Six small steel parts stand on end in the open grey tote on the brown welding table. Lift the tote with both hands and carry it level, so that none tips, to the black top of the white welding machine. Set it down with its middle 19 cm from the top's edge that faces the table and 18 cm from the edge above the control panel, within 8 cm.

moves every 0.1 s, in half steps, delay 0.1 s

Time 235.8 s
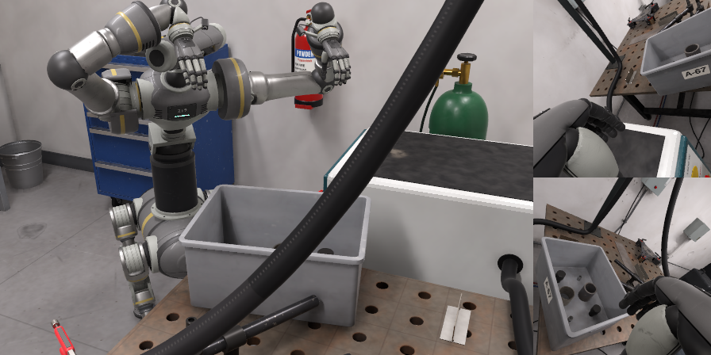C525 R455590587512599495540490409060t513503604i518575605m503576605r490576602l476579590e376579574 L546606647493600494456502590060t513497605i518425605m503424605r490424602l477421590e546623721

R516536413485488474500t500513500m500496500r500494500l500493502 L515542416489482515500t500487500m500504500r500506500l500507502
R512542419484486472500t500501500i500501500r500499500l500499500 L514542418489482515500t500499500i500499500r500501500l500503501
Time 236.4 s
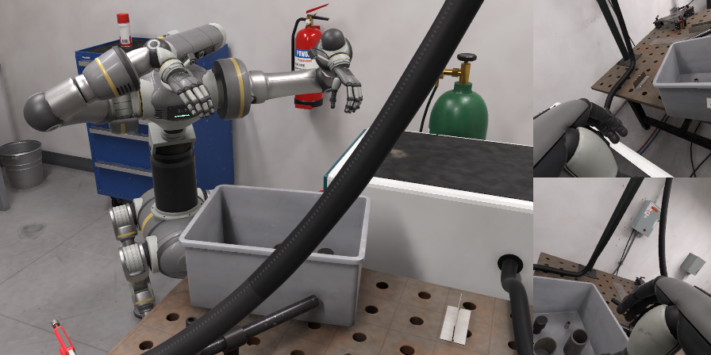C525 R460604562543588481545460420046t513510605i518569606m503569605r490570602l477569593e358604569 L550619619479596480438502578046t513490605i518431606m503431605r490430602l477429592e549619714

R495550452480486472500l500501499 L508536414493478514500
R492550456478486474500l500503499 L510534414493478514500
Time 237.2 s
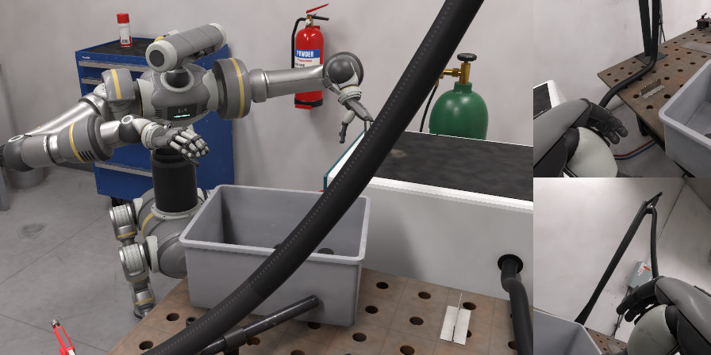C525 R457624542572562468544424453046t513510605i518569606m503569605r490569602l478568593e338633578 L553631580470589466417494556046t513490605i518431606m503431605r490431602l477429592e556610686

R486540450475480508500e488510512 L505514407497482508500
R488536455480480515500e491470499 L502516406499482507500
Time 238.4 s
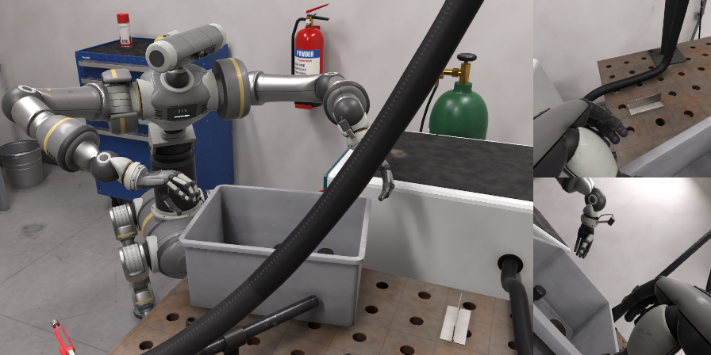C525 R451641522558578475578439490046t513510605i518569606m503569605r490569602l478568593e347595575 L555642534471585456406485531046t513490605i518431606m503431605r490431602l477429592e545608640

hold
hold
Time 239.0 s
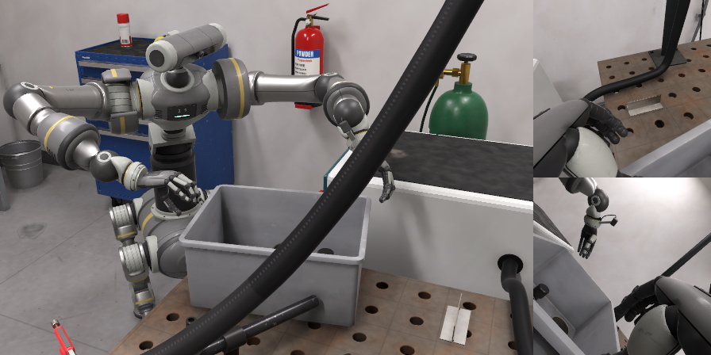C525 R451641522557578475579439490046t513510605i518568606m503568605r490569602l478569593e348595575 L556643534472585456406485531046t513490605i518432606m503431605r490431602l477429592e544608640

R499524498m500495500r500495500l499502498 L498524501m500505500r500505500l500505500
R497540499t500505500i500495500m500495500r500495500 L500542500t500496500i500505500m500505500r500505500l500505500
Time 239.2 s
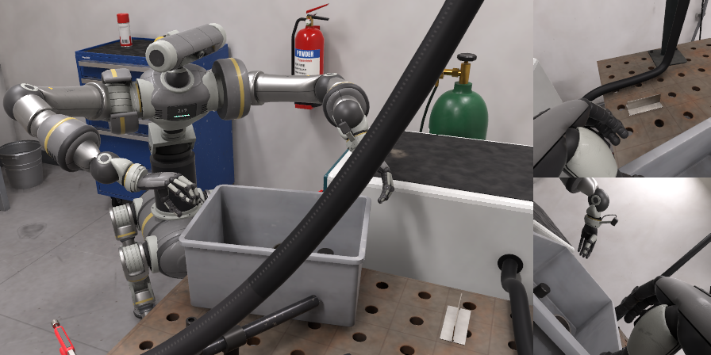C525 R451643522557578475579439490039t513514605i518565606m503565605r490565602l478570593e347597574 L555645534472585456406485531039t513487605i518435606m504435605r490435602l477433592e545609640

R500550500t500504500i500494500m500495500r500495500 L500550500t500496500i500506500m500505500r500505500l500505500
R502552499t500504500i500494500m500495500r500495500l500498499 L498552501t500496500i500506500m500505500r500505500l500505500
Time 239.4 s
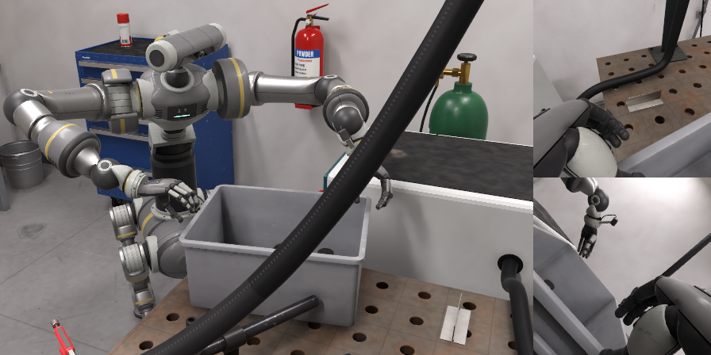C525 R451649522557578475579439490034t513516605i518562606m503562605r490563602l477570592e347601573 L555650534472585456406485531035t513485605i518438606m504438605r490437602l477436592e545611640

R506546498t500504500i500494500m500495500r500495500l500495500 L498546501t500496500i500506500m500505500r500505500l500505500
R512534497t500504500i500494500m500495500r500495500l500494500 L496534502t500495500i500506500m500505500r500505500l500505500
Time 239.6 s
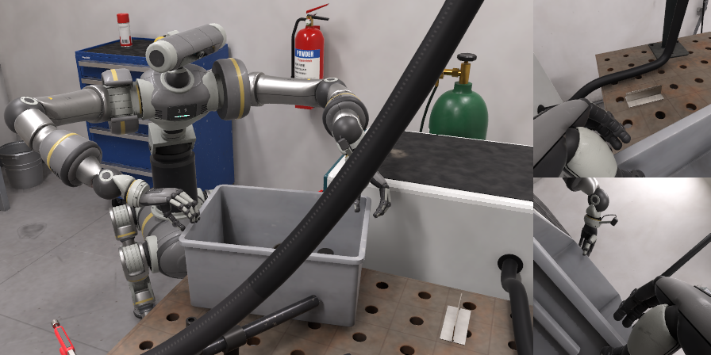C525 R452654521557578475579439490028t513518605i518558606m503559605r490559602l477567591e347606573 L555655534472585456406485531029t513483605i518442606m504441605r490440602l477439592e545613640

R516522498t500505500i500494500m500495500r500495500l500494500 L494522502t500495500i500506500m500505500r500505500l500505500
R512510497t500505500i500494500m500495500r500495500l500494500 L496510502t500495500i500506500m500505500r500505500l500505500
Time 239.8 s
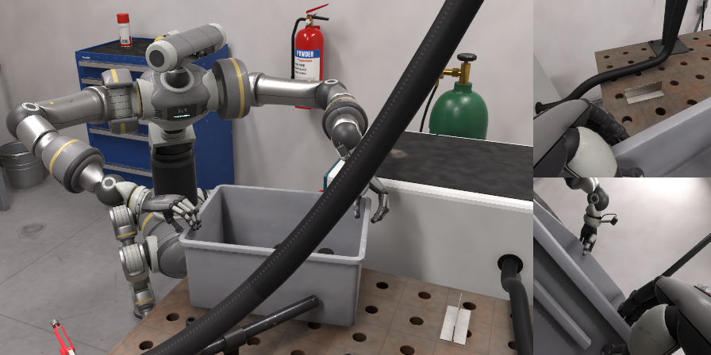C525 R453656521557578475579439490022t513521605i518554606m503556605r490556602l477564591e349608572 L554658534472585456406485531022t513480605i518446606m504444605r490444602l477442592e545614641

R504504498t500505500i500494500m500495500r500495500l500495500 Lt500495500i500506500m500505500r500505500l500505500
Rt500505500i500494500m500495500r500495500l500495500 Lt500495500i500506500m500505500r500505500l500505500
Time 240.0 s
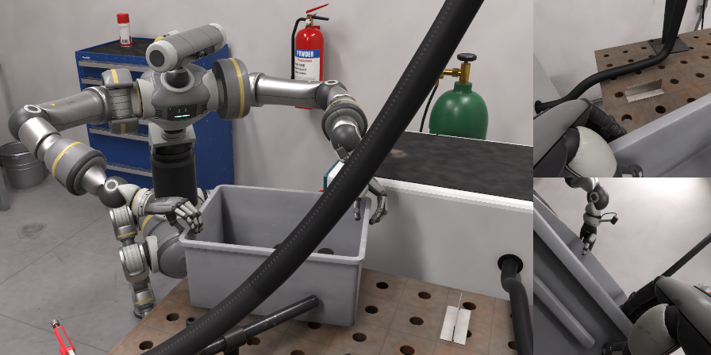C525 R454657521557578475579439490016t513524605i518551606m503553605r490553602l477560591e349608571 L554658534472585456406485531016t513477605i518449606m504447605r490447602l477445592e545614641

Rt500505500i500493500m500495500r500495500l500495500 Lt500495500i500507500m500505500r500505500l500505500
Rt500505500i500498499m500495500r500495500l500495500 Lt499494500i500507500m500505500r500505500l500505500
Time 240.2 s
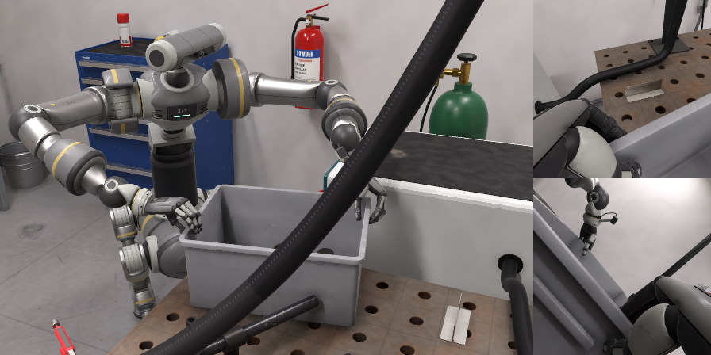C525 R454657521558578475579439490011t513527605i518550607m503550605r490550602l477557591e349608571 L554658534472585456406485531010t513474605i518453606m504450605r490450602l477449592e545614641

Rt499506500m500495500r500494500l500495500 Lt499494500m500505500r500505500l500505500
Rt500501500m500494500r500494500l500495500 L497500499t500494500i500503499m500506500r500505500l500505500
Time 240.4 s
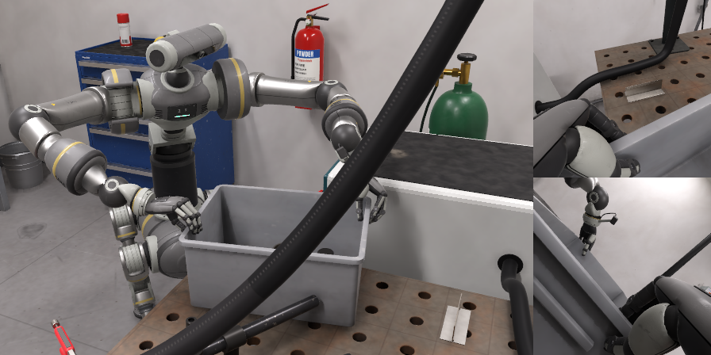C525 R454657521557578475579439490007t513528605i518549606m503547606r490547603l477554591e349608571 L555659534472585456406485531005t512471605i518454607m504453606r490453602l477452592e545614641

Rt500508497i500493498m500498499r500495499l500495500 Lt500497499i500506498m500501499r500506500l500506500
Rt503525488i499484494m500495496r501495498l500499500 Lt502481492i499515494m500503497r500507500l500507500
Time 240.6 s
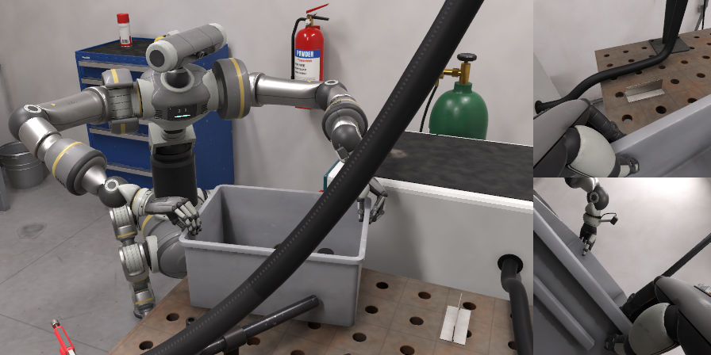C525 R454657521557578475579439490005t513529605i518548605m503545606r489546603l476552592e349608571 L555659534472585456406485531003t513471605i518454607m504456605r490456603l477455592e545614641

Rt506539476i498478489m501491494r501493497l501498500 Lt505466481i497524489m500507495
Rt507541472i498477488m501490494r501492496l501497499 Lt507458470i496528484m501510494
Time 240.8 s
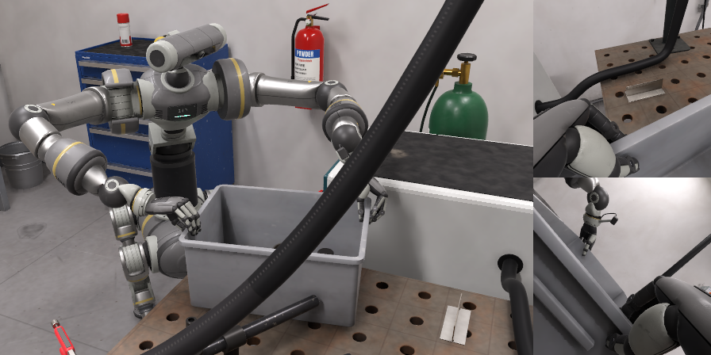C525 R454657521557578475579439490001t513532604i518546605m504544604r490545603l477553592e350608571 L555659534471585456406484531000t513470605i520456606m503458603r489459603l477459592e545614641

Rt506539473l501496499 Lt506458471i495526485m501507496r502508496
R498496501t506538474 L496492500499500498500t507458471i496525485m500508496r502509495
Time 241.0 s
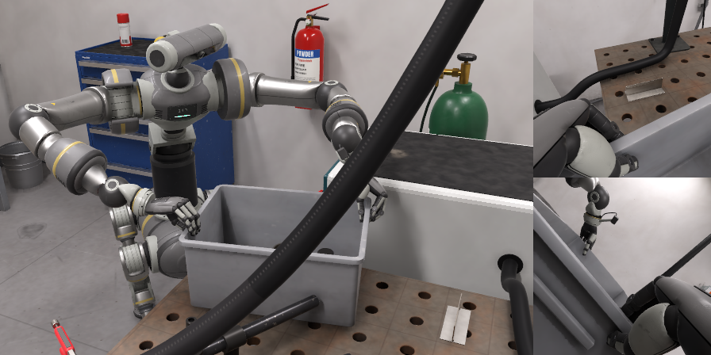C525 R454657521556579475579440490000t513533603i518545604m505544604r489545603l477552592e350608571 L555659534471585456406484531000t513469604i518458605m506458603r489459603l477460592e545614640

R498490501r502491496 L496486500i497524486m498509496
R498480501 L496476500
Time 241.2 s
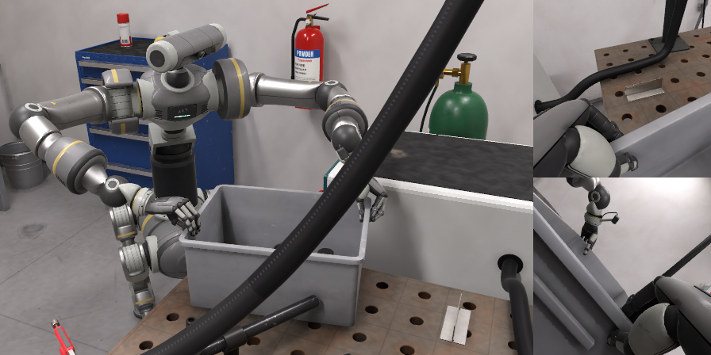C525 R454657521556579476580440490000t513532603i518545604m506544604r489545603l477552592e350607571 L555659534472585456406484531000t513469604i518458605m505459603r489459603l477460592e545614640

R498468501 L496464500
R498454501 L498450501e498488501
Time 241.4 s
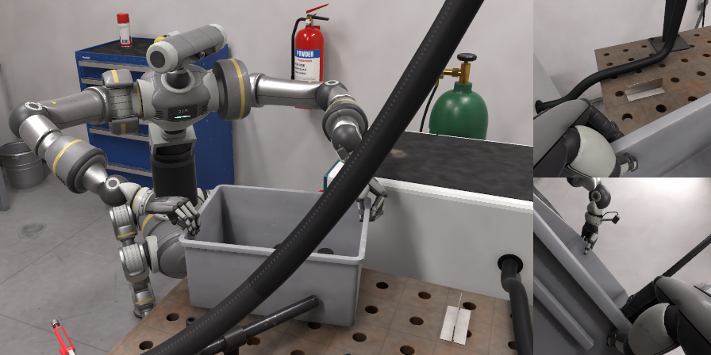C525 R454656521555580476580441490000t513531604i518543604m506543604r490544603l477551591e350606571 L554658534471586457406484531000t513469604i518458605m504459603r489459603l477460592e545614640

R500444504t506540473r501494497 L500444504
R497442508 L499448509
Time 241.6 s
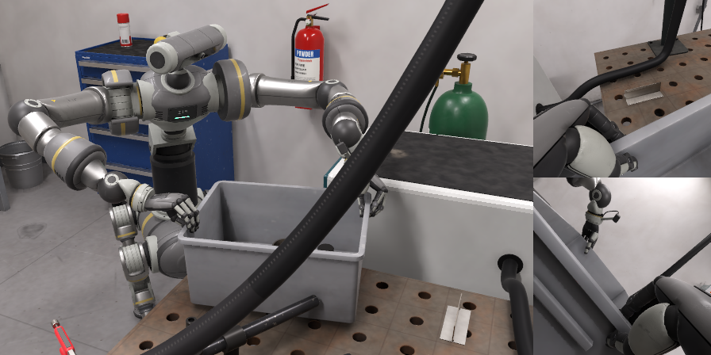C525 R454651520556579476580440490000t513531604i518543604m506543604r490544603l477550591e350602572 L555652533472585456406485531000t512469604i518458605m504459603r489459603l477460592e545612641

R496460506 L498464505
hold
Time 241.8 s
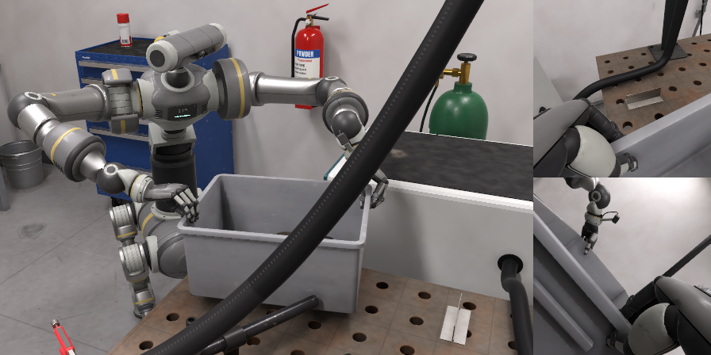C525 R454647521556579475580440490000t514531604i518543604m506543604r490544603l477550591e350599573 L554649534472585456406485531000t512469604i518458605m504459603r489459603l477460592e545611641

L500490504
hold
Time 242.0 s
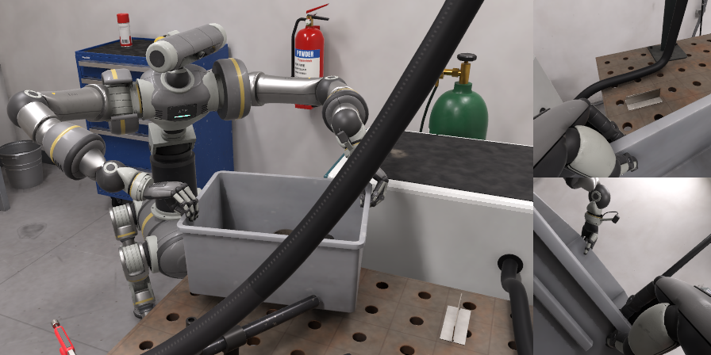C525 R454648521556579476580440490000t514531604i518543604m506543604r490544603l477550591e350599573 L555649534472585456406485531000t512469604i518458605m504459603r489459603l477460592e545611641

Li497523487m500509495r503510495
hold
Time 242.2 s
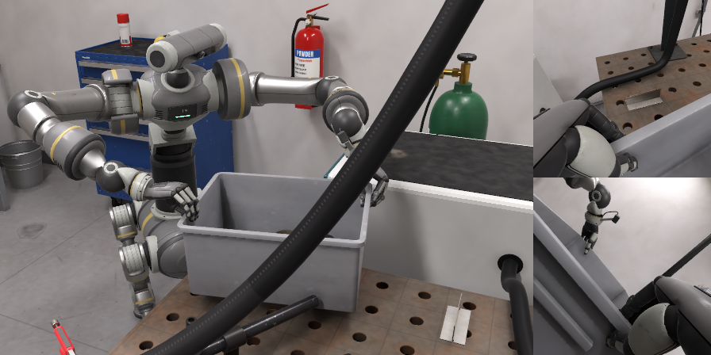C525 R454647521556579476580440490000t514531604i518543604m506543604r490544603l477550591e350599573 L555648534472585456406485531000t512469604i518458605m504459603r489459603l477460592e545610641

R495490504
R497486503 L500490504
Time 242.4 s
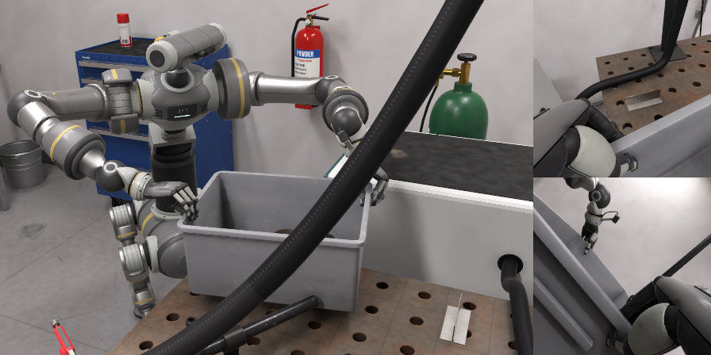C525 R454647521556579476580440490000t514531604i518543604m506543604r490544603l477550591e350599573 L555649534472585456406485531000t513469604i518458605m504459603r490459603l477460592e545610641

R498478505498500494500 L500482506
R500462511 L502464510
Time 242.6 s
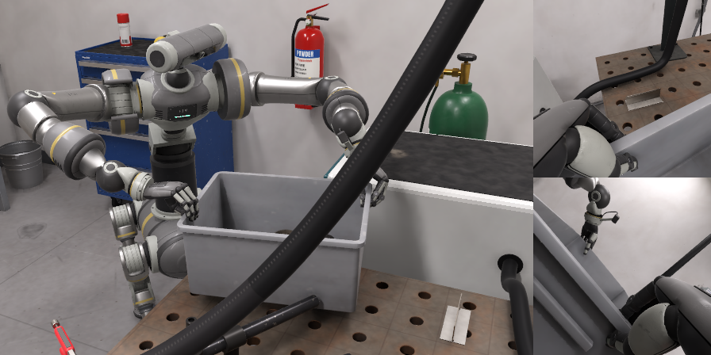C525 R454646520557579475579440490000t513531604i518543604m506543604r490544603l477550591e350599573 L555648533472585456406485531000t513469604i518458605m504459603r490459603l477460592e545610641

R504444514 L505444517500498500500
R511420521498498496500 L513422527
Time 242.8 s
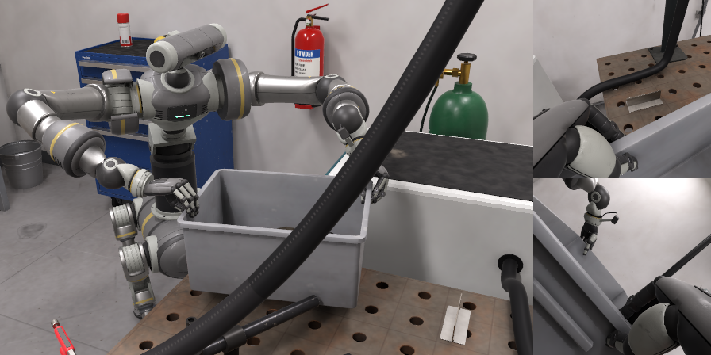C525 R455642521557578475579439490000t513531604i518543604m506543604r490544603l477550591e350596574 L555644534472585456406484531000t513469604i518458605m504459603r490459603l477460592e545608642

R519404531 L521406539499496498500
R529398538500496496500 L530402550e512472530
